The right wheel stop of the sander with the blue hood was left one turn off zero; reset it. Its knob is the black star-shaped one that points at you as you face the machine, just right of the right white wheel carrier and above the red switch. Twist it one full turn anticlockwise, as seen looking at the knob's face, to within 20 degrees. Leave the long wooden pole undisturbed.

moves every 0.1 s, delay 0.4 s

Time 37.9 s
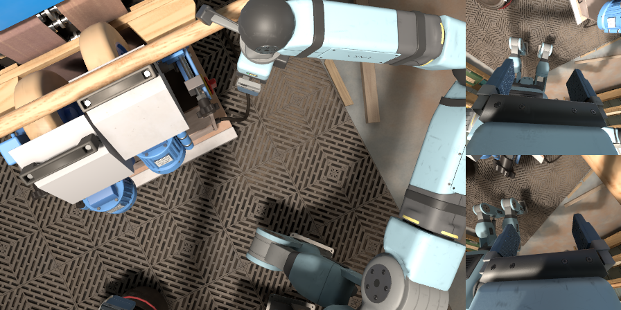C587 R514672303500600500531500595094e609655300 L454659186500600500531500595094e442626088

hold
R501502493497507499500e501491498
R503504482493518496500e503487497
R506506470488529492500e502491498
R508509461484539487500e502492498
R509511458481544482500e502488497
R509512458480545477500e502485496
R509511459479543472500e500484496
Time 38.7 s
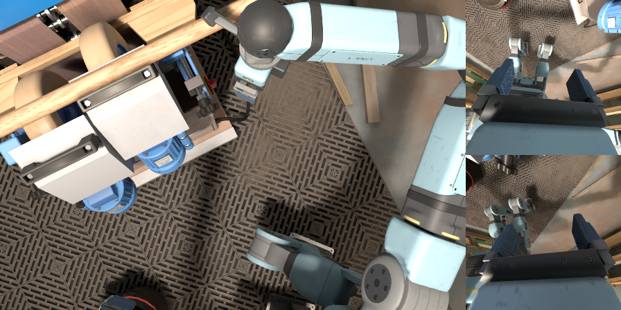C587 R515673297504600492548505587094e610652300 L454659186500600500531500595094e442626088

R508509461477540468500e499482496
R507508466475536465500e497484497
R505506470473533462500e495486498
R503504474471529459500e491491500
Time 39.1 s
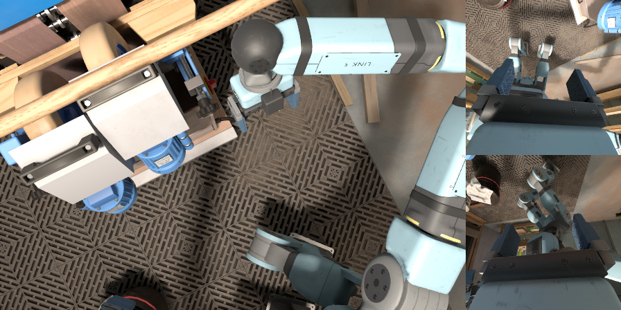C587 R519678279517589458593500537094e611647298 L454659186500600500531500595094e442626088

R501502479469524458500e490496502
R499501485466519458500e489503504
R497499490463513459500e488512507
R496498495460507461500
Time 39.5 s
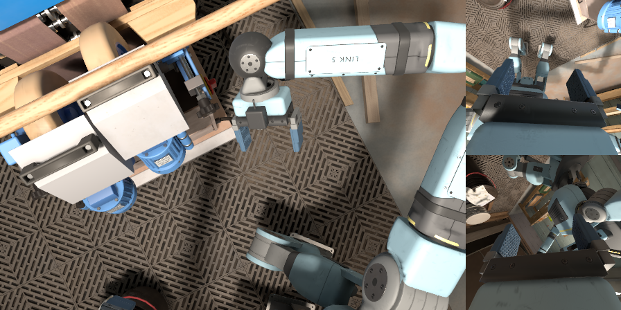C587 R522681264524553419587451495094e609640297 L454659186500600500531500595094e442626088

R496496499458501463500
R496495503455494467500
R496494507452489473500
R497496511454485479500
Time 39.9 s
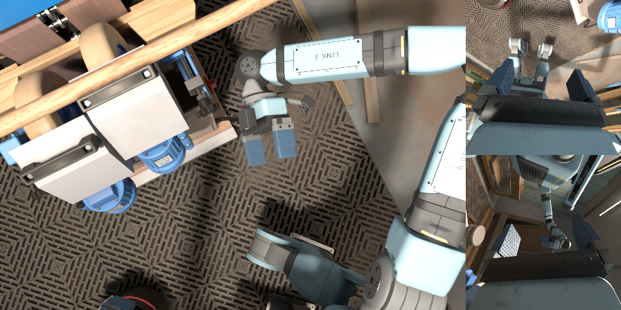C587 R521681258516489402539409517094e604641299 L454659186500600500531500595094e442626088

R497498512459482485500
R497499511461481489500
R496502512458475493500
R495506513456470497500
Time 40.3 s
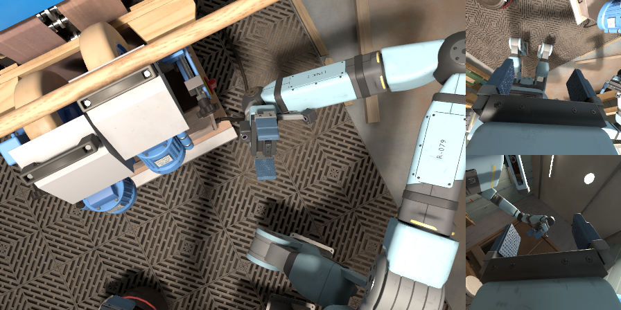C587 R519679260504424435491435576094e604663302 L454659186500600500531500595094e442626088

R494511513456466502500
R493514512458463508500
R491516510461462514500
R490518509463463519500e489548474
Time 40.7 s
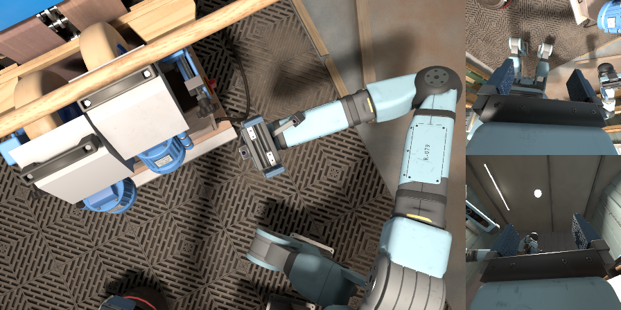C587 R518679265503400495454494589094e610697297 L454659186500600500531500595094e442626088

R489519507467466522500e491548469
R489519506471468524500
R487519506472469528500
R485520506471469533500
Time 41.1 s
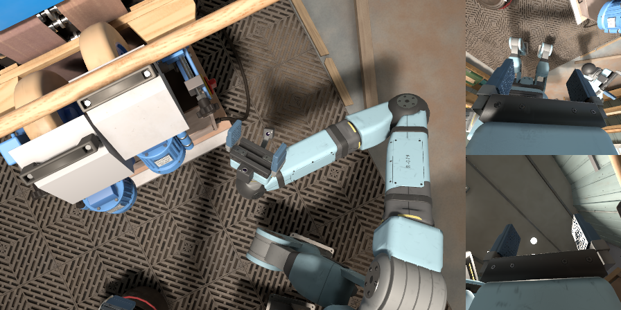C587 R515685270501414550416527548094e605722288 L454659186500600500531500595094e442626088

R484520505471471537500e494524478
R484520505472473539500e497521478
R483520506472475540500e500521476
R483521505471477541500e502521473
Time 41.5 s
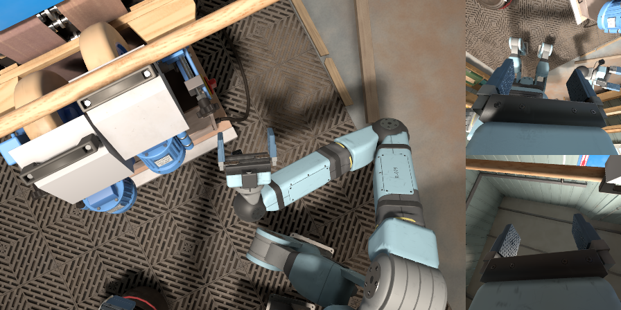C587 R508694273491450586401493485094e602739276 L454659186500600500531500595094e442626088

R484519504472481540500e503519473
R486516504474484537500e504517473
R489513503479488531500e505514477
R492510502484491524500e504510482
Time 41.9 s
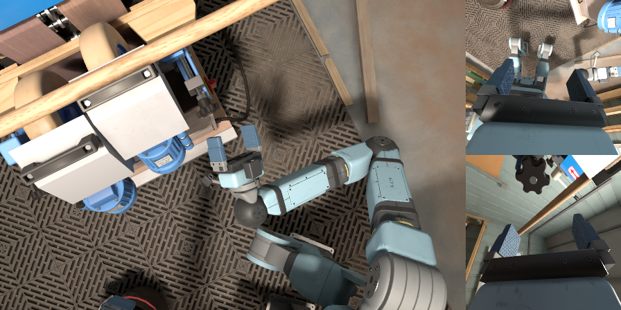C587 R501704276473481594437429468094e600749265 L454659186500600500531500595094e442626088

R494506502490494515500e503506488
R497503502494497508500e501503493
hold
R500500500500500501500
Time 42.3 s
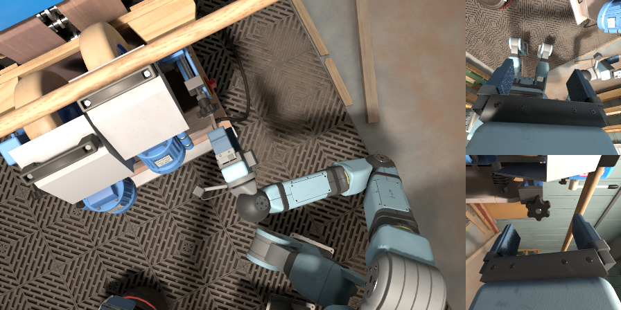C587 R495710277458498591488401492094e601757254 L454659186500600500531500595094e442626088

hold
hold
R497500506500500500470
R494501513
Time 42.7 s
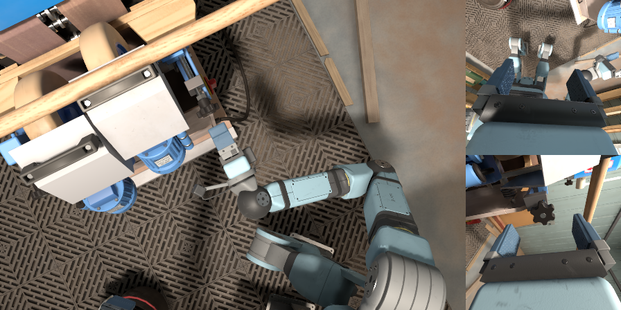C587 R494712278454500589500400500094e602759250 L454659186500600500531500595094e442626088

R491501519
R489501521e493495513
R490500520499500499500e493494513
R492500516
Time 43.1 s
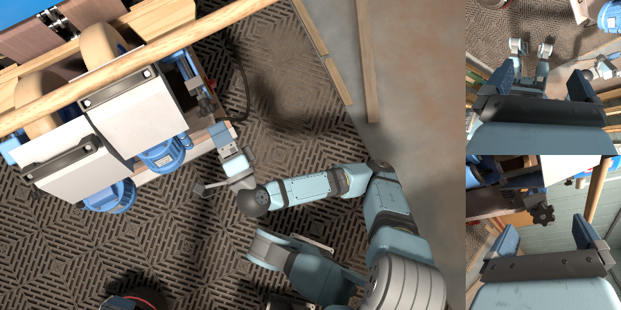C587 R493712279454500589500400500086e602759250 L454659186500600500531500595094e442626088

R495500511500500500500
R497500507500500500460
R498500504500500500460
R499500502500500500460
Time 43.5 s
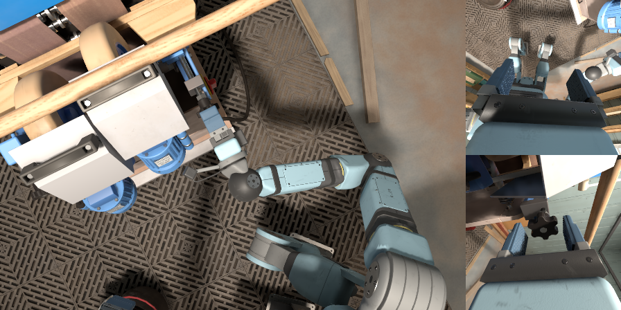C587 R488712288454501589500400501064e599757255 L454659186500600500531500595094e442626088

R500500501500500500460
R500500500500500500490
R500500500500500500490
R500500500500500500490
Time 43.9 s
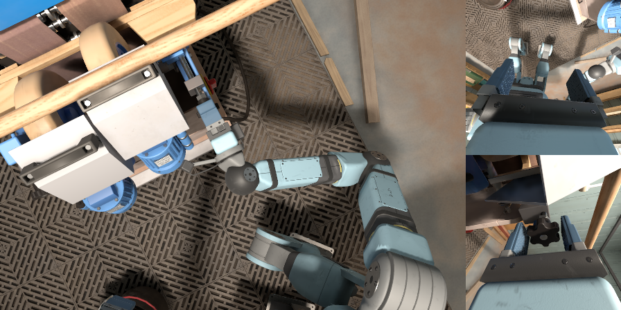C587 R487712291454501589500400500058e598757256 L454659186500600500531500595094e442626088

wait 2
R500500500506500488500e504489515
R500500500513500474500
R500500500519500463500e508469539
R500500500522500456500
R499500500524499452500e505456544
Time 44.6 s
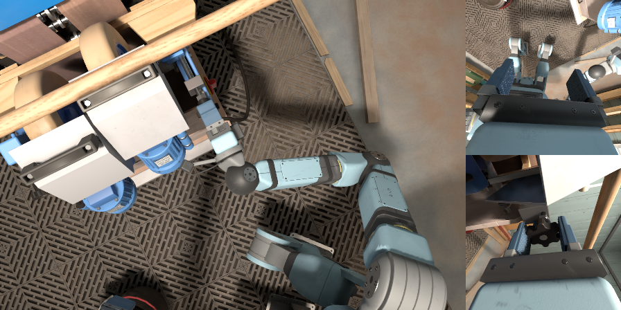C587 R487712291454500589497400499049e597757256 L454659186500600500531500595094e442626088

R499500500524499452500
R499500500524499452500e499454537
R499500500524499452500
R499500500524499452500
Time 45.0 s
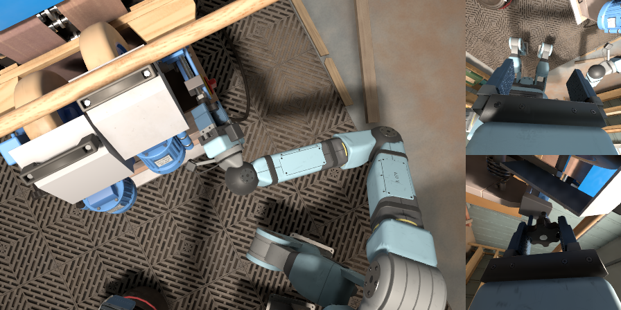C587 R487712291455500589450417475049e600744271 L454659186500600500531500595094e442626088

R499500500524499452500e494462523
R499500500524499452500
R499500500524499452500
R499500499524499452500
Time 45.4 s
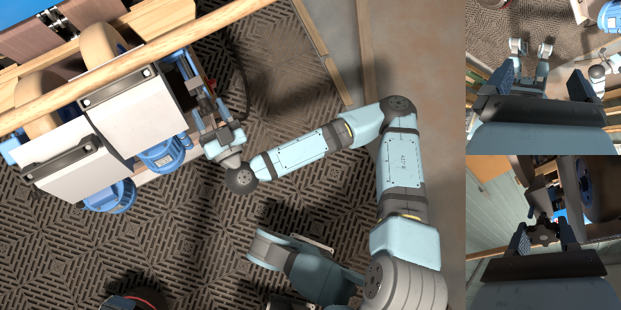C587 R487712291455500589411495455049e600725287 L454659186500600500531500595094e442626088

R498500499524499452500
R498500499524499452500
R498500499524499452500
R498500499524499452500e495483507
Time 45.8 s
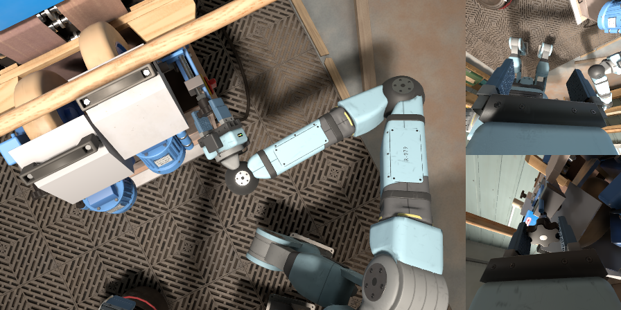C587 R487712291455500589436570468049e597711295 L454659186500600500531500595094e442626088

R498501499524499452500
R498501499524499452500
R498501499524499452500
R498501499524499452500
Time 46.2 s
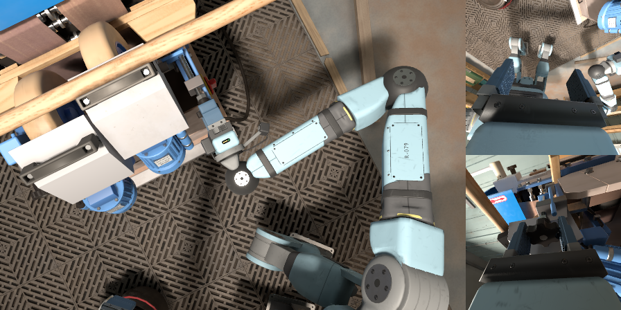C587 R487712291455499589503600502049e595704299 L454659186500600500531500595094e442626088

R498501499524499452500
R499502499524499452500
R499502500524499452500
R499502500524499452500
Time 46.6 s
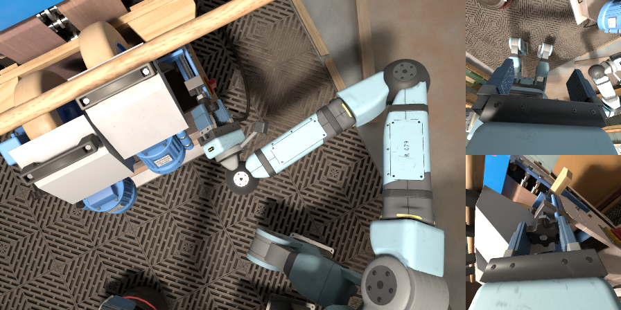C587 R487712291455499589567565535049e593698301 L454659186500600500531500595094e442626088

R499502500524499451500
R499502500523499452500
R499502500523500452500
R500502500524500451500
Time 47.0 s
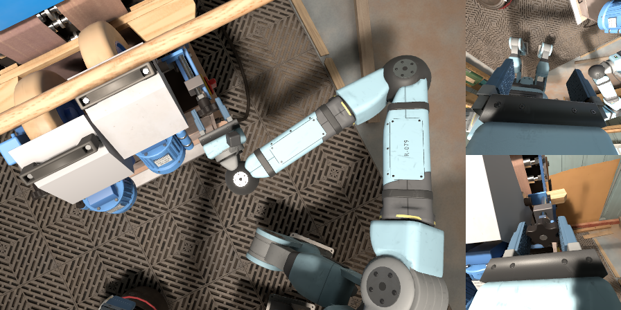C587 R487711291454499589588488545049e592695302 L454659186500600500531500595094e442626088

R500502500523500453500e496492502
R500501500519500460500
R500501500515500469500
R500501500508500483500
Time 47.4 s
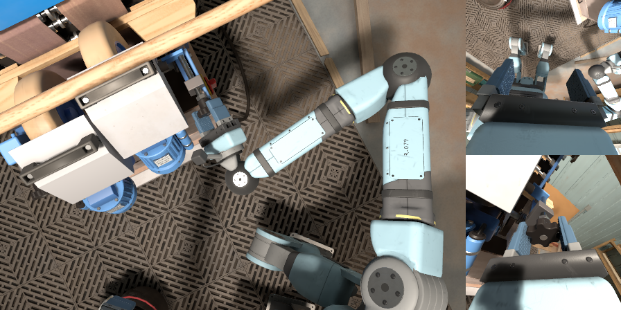C587 R487712291454500589559426530049e591692303 L454659186500600500531500595094e442626088

hold
R500501500500500499500
hold
hold
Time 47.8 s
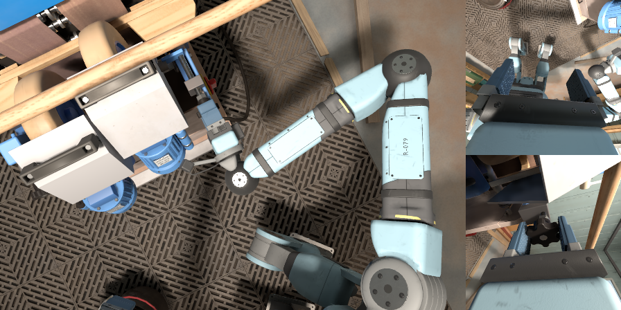C587 R487712291454500589502400501049e590690303 L454659186500600500531500595094e442626088

R500501500499500500515
R501501499
R502501497
R503500494
R505499490
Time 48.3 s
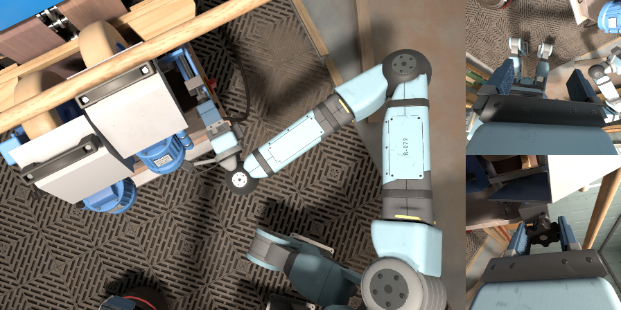C587 R487712291454500589500400500049e590690303 L454659186500600500531500595094e442626088

R507500485500500500530
R510500478
R513500474
R512500476
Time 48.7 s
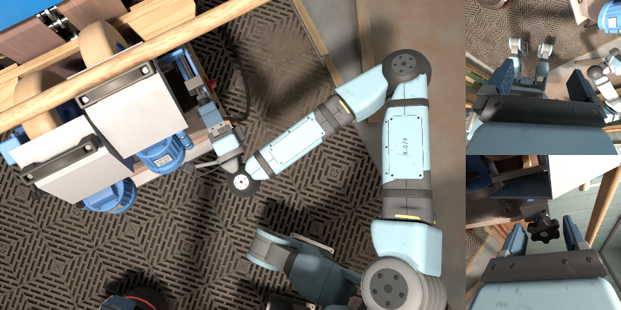C587 R488712289454501589500400500064e590690303 L454659186500600500531500595094e442626088

R509500481
R505500490
hold
hold
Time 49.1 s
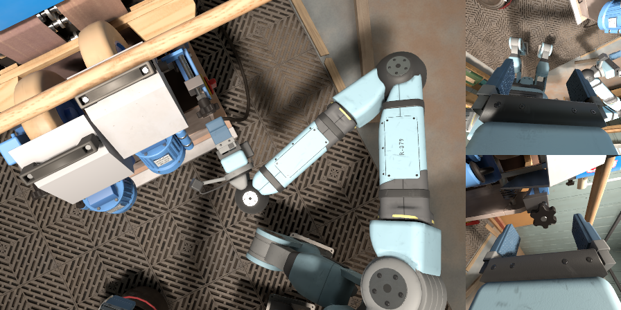C587 R492712281454501589499400500094e589692303 L454659186500600500531500595094e442626088

hold
hold
hold
hold
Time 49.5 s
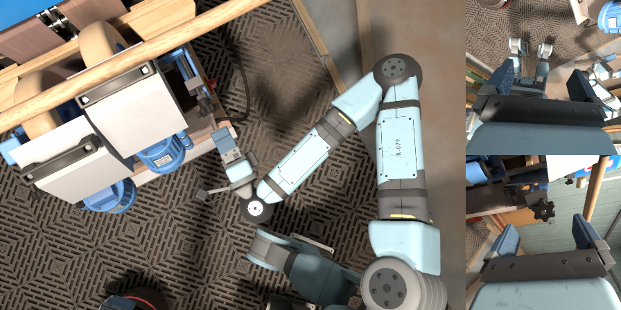C587 R495712276454501589499400500094e588694302 L454659186500600500531500595094e442626088

hold
hold
hold
hold
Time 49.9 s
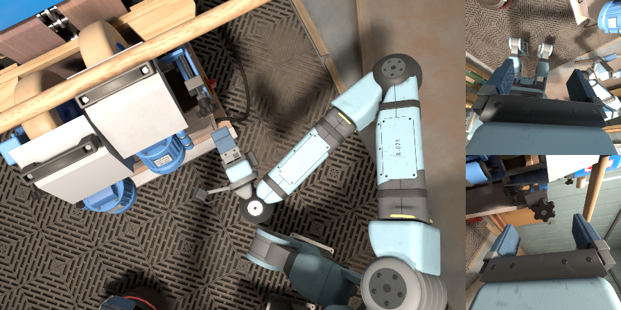C587 R495712276454501589500400500094e588694302 L454659186500600500531500595094e442626088

hold
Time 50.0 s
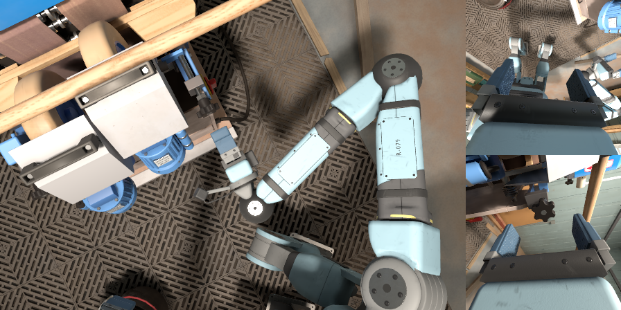C587 R495712276454501589500400500094e588694302 L454659186500600500531500595094e442626088

hold
hold
hold
hold
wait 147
done
